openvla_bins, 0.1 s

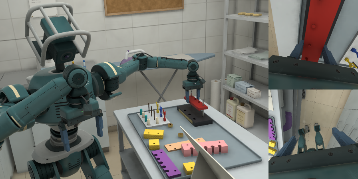R -158 158 878, 6 94 33, -75 26 -60, 110. L 346 61 1645, 7 94 33, -97 14 -21, 54. Base. Camera 1573, -6 -94 -33

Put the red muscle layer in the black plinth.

128 128 128 128 128 128 255 129 137 131 128 128 128 103 128 128 128
